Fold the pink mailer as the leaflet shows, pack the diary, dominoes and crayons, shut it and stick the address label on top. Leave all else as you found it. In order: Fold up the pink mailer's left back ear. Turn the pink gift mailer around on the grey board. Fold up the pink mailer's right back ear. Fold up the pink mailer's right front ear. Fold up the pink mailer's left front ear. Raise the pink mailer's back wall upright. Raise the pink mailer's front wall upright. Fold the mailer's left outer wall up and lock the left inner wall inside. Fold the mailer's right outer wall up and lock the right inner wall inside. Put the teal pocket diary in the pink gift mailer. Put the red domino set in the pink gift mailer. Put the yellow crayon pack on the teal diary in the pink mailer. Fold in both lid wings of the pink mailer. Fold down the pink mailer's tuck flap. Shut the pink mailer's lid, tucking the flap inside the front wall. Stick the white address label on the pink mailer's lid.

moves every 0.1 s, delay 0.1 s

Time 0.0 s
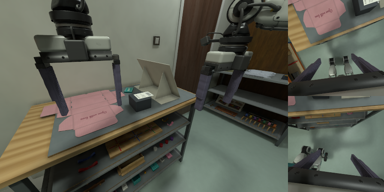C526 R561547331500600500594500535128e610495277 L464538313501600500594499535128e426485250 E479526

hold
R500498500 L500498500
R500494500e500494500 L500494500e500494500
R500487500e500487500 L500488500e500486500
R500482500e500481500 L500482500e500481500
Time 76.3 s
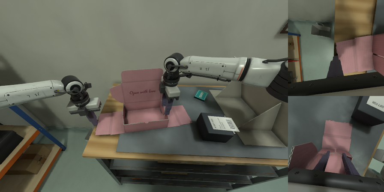C542 R528609346501600499514499401052e585530300 L432625333505600501599495514000e382539278 E500542

L507490502502500483500
L509488503502500483500
L513487503502501483500
L517487504502501485500
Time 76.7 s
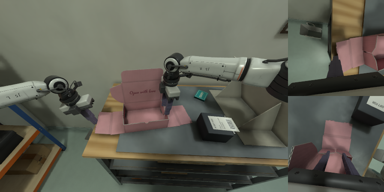C542 R528609346501600499514499401052e585530300 L434621333528596504595472514000e376540270 E500542

L522486505
L529485506500500501500
L534488506499500509500
L536494506498501512500
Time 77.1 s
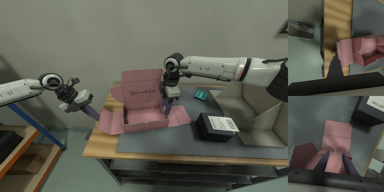C542 R528609346501600499514499401052e585531300 L442614335538592506591462514000e376540270 E500542

L532502506498501513500e531488535
L524510504498500514500
L505521502498500512500
L488530499498500510500
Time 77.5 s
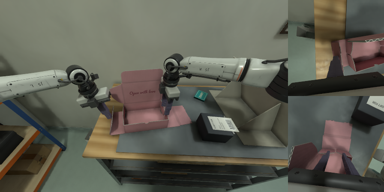C542 R528610346501600499514499401052e585531300 L454614336519598503597481514000e388536284 E500542

L480531499498500508500
L483528499498500506500
L493519500
L503509502500500502500
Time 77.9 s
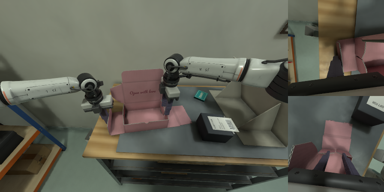C542 R528610346501600499514499401052e585531300 L448625336507600501599493514000e391539286 E500542

L508502503
L508501503
L506501502
hold
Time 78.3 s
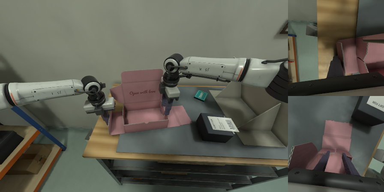C542 R528610346501600499514499401052e585531300 L449627336504600501599496515000e393540288 E500542

hold
L506500502500501492500
L507497502501501485500
L508491502502501481500
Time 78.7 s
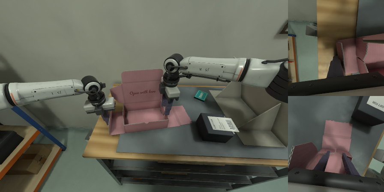C542 R528610346501600500514499401052e585531300 L450627336508600501599492515000e391540287 E500542

L510485502502501481500
L512481503502501481500
R501515501 L515480504502500482500
L519479504503500485500
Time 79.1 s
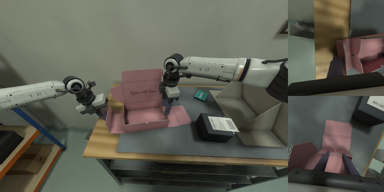C542 R528610347501600500513500401053e585531300 L452621336533594504593467514000e382543278 E500542

L523480505502500487500
L526484505501501489500
L527488505501501492510
L526493505501500494508e506500507
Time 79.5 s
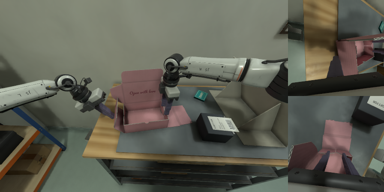C542 R528610347500600500513500401051e585531300 L460612337551586507585449512000e380544275 E500542

L520498504500500495515
L496503500499500501500
L471506497498500508521
L458509496498500512500
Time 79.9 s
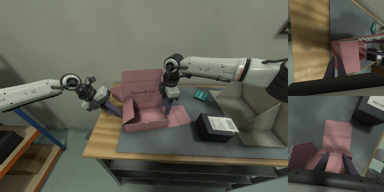C542 R528610346500600500513500401052e585531300 L466611338554584508583445512010e381544276 E500542

L459508497498500513513
L466498497498500510500
L476488499499500506500
L487490500
